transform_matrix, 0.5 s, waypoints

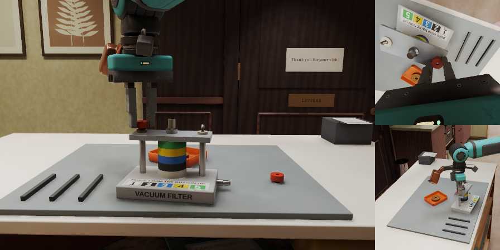R 763 17 140, 0 0 -100, 2 100 0, 24. Base. Camera 218 211 231, 87 -47 -17, -47 -88 0
matrix: -1.000 0.022 -0.001 0.763 0.022 1.000 0.003 0.017 0.001 0.003 -1.000 0.140; gripper: 0.024
base: 0.000 0.000 0.000

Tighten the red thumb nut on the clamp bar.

matrix: -0.558 0.830 0.001 0.763 0.830 0.558 0.002 0.018 0.001 0.002 -1.000 0.140; gripper: 0.000
